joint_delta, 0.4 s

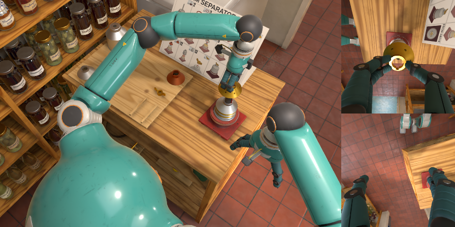R joints 151 82 -85 116 127 -100 -21, 386 -196 1075, 0 0 -100, 0 100 0, 126, tips 0 -75 146, 12 74 147, -12 74 147. L joints 138 44 -80 69 -69 102 69, 560 51 1045, -1 0 -100, 98 20 -1, 28, tips 0 23 145, 12 -22 147, -12 -21 146. Torso joints 370. Base. Camera 16 -271 1814, 34 40 -85, 77 -64 0

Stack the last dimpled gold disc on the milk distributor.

R500501500500500500500500 L488496478517500466508485t500484494i500515495m500512496 B500500500
